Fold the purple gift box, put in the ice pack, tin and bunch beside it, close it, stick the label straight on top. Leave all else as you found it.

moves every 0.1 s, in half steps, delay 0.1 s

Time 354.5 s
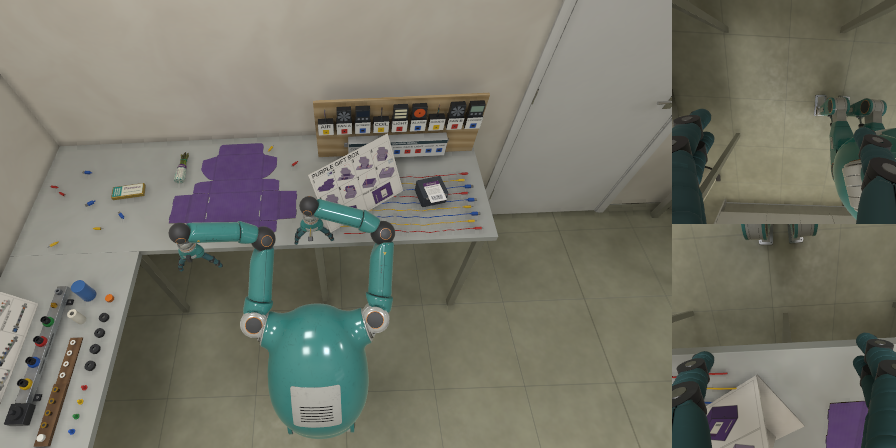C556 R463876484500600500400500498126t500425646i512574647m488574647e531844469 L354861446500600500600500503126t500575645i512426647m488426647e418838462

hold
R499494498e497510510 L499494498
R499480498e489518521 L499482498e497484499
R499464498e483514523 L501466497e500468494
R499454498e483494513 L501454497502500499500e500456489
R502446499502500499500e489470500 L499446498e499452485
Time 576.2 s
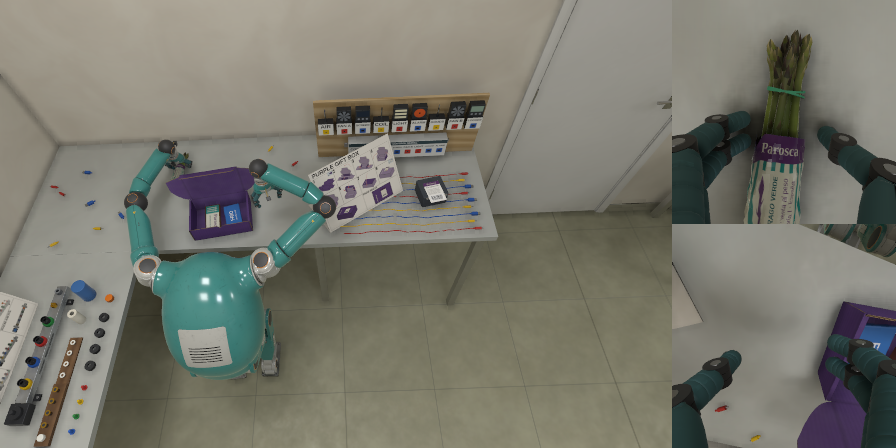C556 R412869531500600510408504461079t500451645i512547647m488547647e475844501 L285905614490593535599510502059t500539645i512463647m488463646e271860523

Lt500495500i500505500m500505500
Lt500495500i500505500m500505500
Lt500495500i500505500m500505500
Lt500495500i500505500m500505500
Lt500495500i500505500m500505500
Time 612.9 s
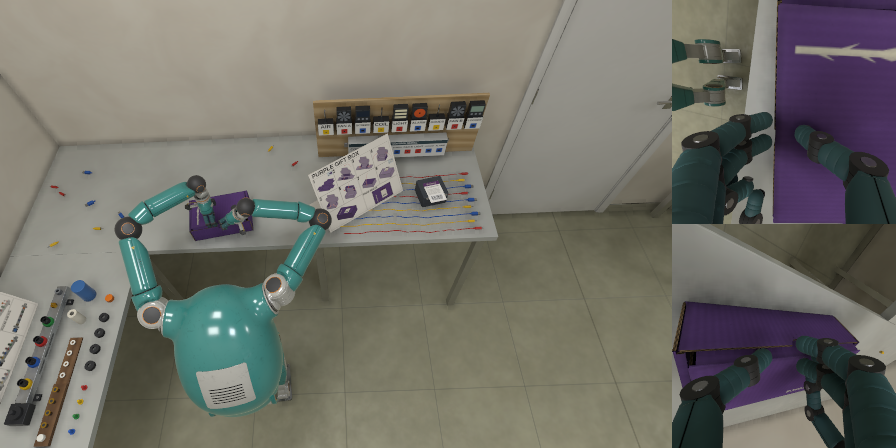C556 R370880507449583523423468445022t500480646i512519647m488519647e470856494 L350882513501600493481507598020t500519645i512482646m488482647e295824466

R500500500 L500514500e493516509
L500514500t500502501
L500512500
L500514500
L500514500
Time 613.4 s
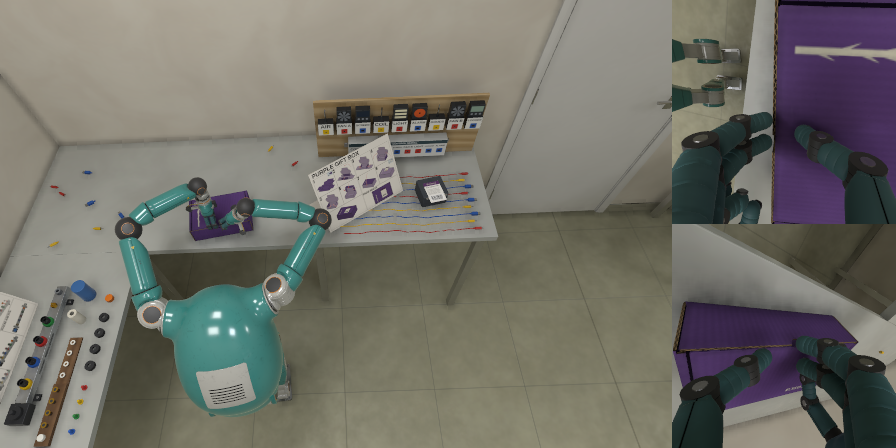C556 R370880507449583523423468445022t500480646i512519647m488519647e470856494 L350885513501600493481507598020t500519645i512482646m488482647e294827467

L499514503t500503501
L501514502
L500516500
L500516500498502501500t500505502
L500500500498500501500
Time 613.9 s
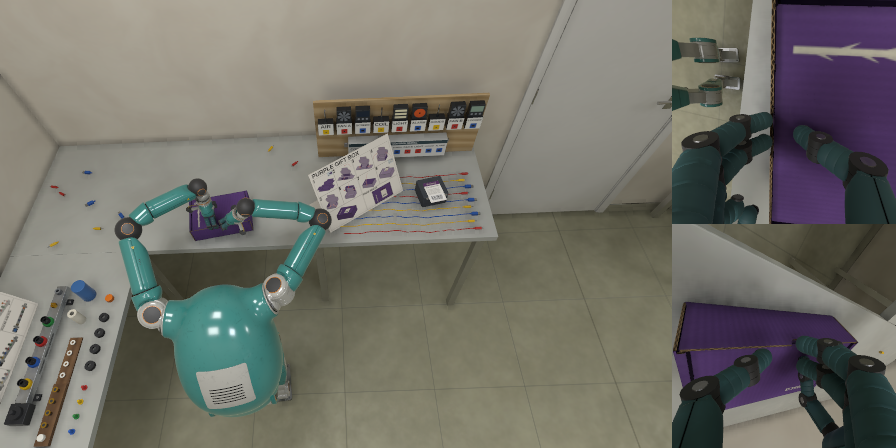C556 R370880507449583523423468445022t500480646i512519647m488519647e470856494 L350886513501600494481506598018t500517644i512482646m488482647e294827467

Lt500506503
hold
Lt500505502
hold
Lt500504501
L500506500
L500512500498502501500
L500518500
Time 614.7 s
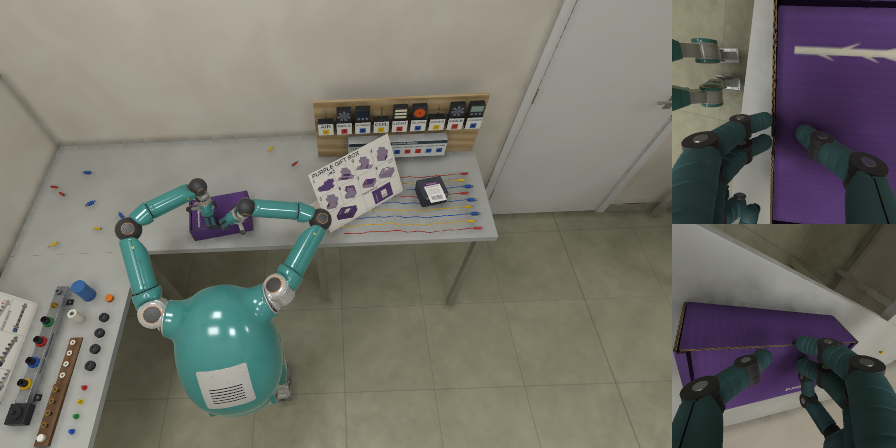C556 R370880507449583523423468445022t500480646i512519647m488519647e470856494 L350885513501600494481506598021t500520646i512482646m488482647e294827467

L499522498t500504501
L501524497
L501524497
L501526497496500500500
hold
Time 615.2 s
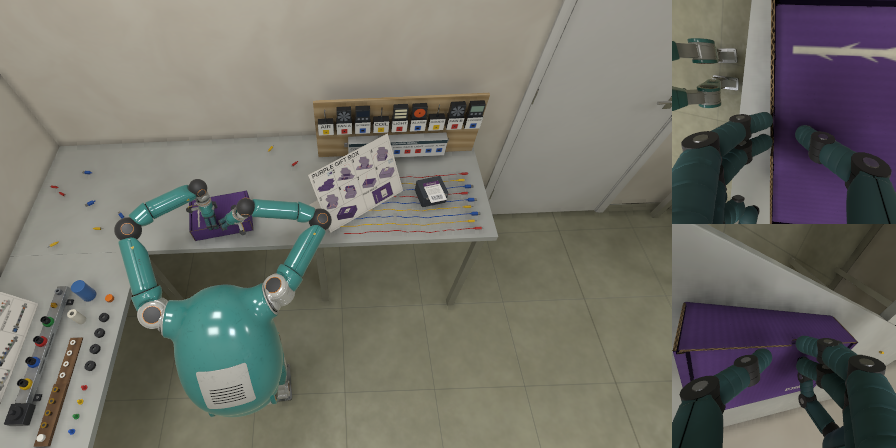C556 R370880507449583523423468445022t500480646i512519647m488519647e470856494 L350886513501600496481505598021t500519644i512482646m488482647e293827467

L501526497t500505503
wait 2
R515480499t500495500i500505500m500505500 L501502497t500511503i500495500m500495500
R535462496499500498500 L495480498494498500500t500513504
R562458494497500486500 L468460493497482499500t500512503e474494486
R584466490495502474500 L436448483502466499500t500501500e442492470
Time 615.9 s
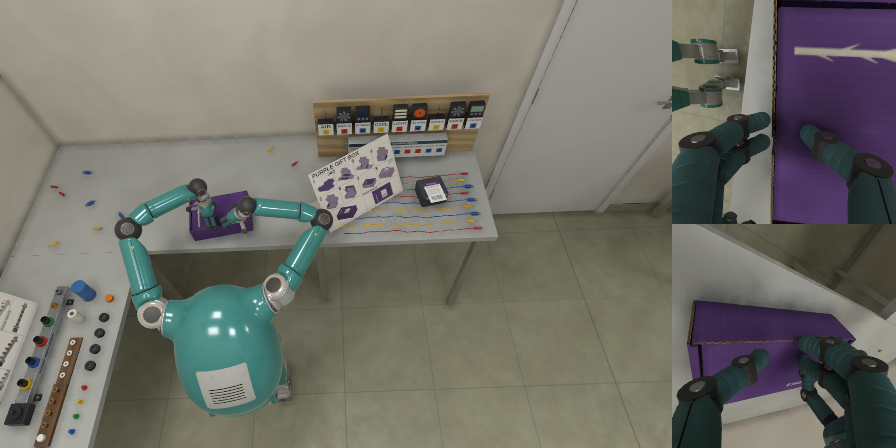C556 R375875507451584522422469446030t500476646i512523647m488523647e474853491 L349883513501600494479506598034t500529647i512478647m488478647e291826466

R593476487494502466500 L411460478504452500500t500495498i500499500m500499500e421498459
R600484489492502462500 L397474476505444502500e412506452
R603488490492502460500 L392480474505442502500e415506444
R601490490492502460500 L394480473504442500500e419514442
R590492490493502464500e514484480 L394478473505442502500e427516442
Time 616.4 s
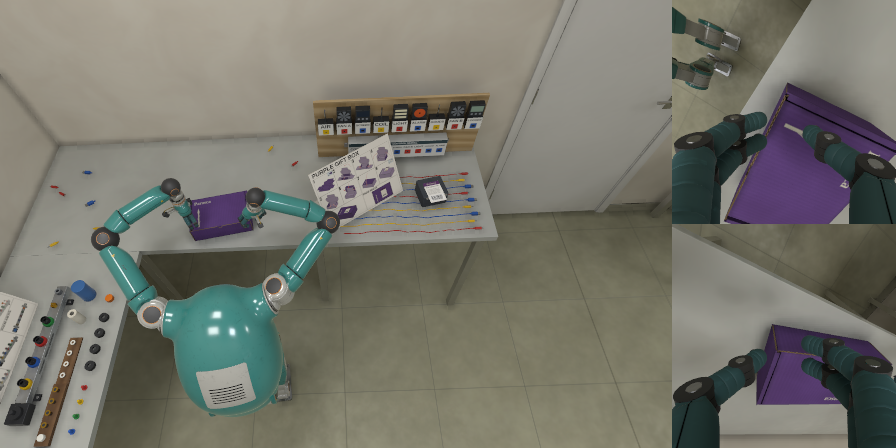C556 R402870503480596517415492448032t500475646i512524647m488524647e480848484 L323874506502600500435502576032t500526646i512477647m488477647e268828452

R573494495493502470500e515480477 L393480476505442502500e437512438
R542496497496502482500e508484486 L397480474505442502500e442518440
L399480473505444502500e448524445
R502502499499500498500 L406484477505450502500
R500502500 L423486482505458502500
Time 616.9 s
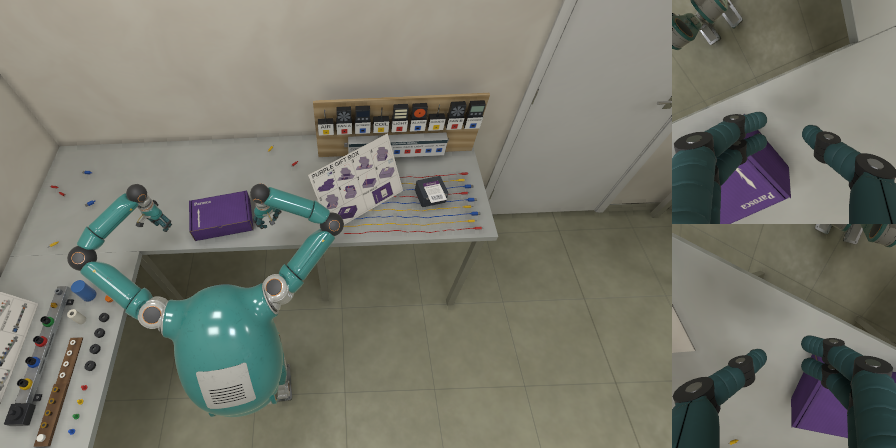C556 R416869502497599514414504449032t500475646i512524647m488524647e482845481 L294869499500600506405498532032t500526646i512476647m488477647e253833435

L455492489503474501500
L486498497
hold
hold
L500500500
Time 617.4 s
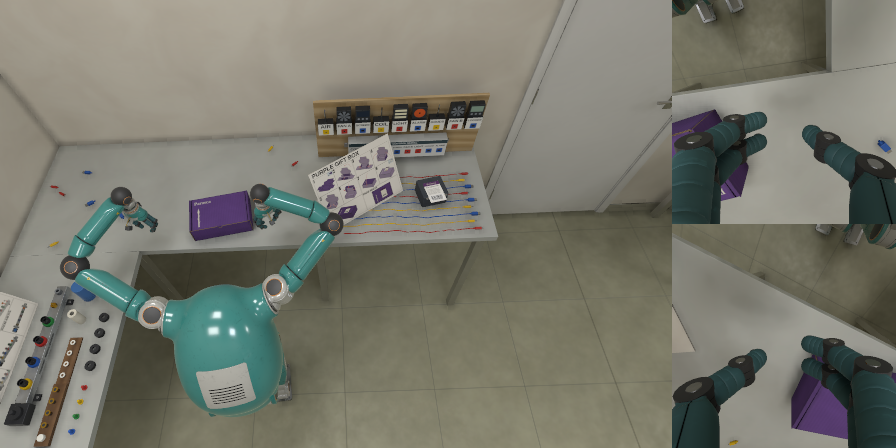C556 R416869502497599514414504449032t500475646i512524647m488524647e482845481 L286867497498600508401497516032t500526646i512476647m488477647e251834432

hold
B500499498
B502496494
B504491487
B506485480
B507480473
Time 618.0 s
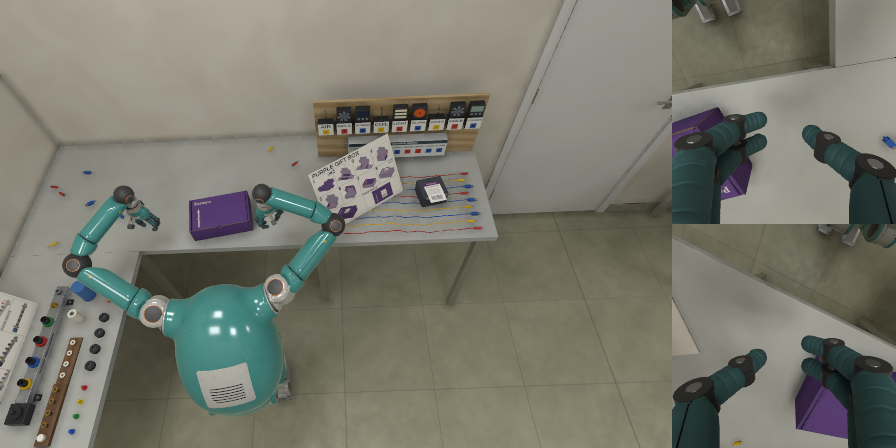C556 R421868502498599514413505452032t500475646i512524647m488524647e489845479 L291867501499600508402497519032t500526646i512476647m488477647e256834439

B508477467
B510473462
B511470458
B512467454
B513465451
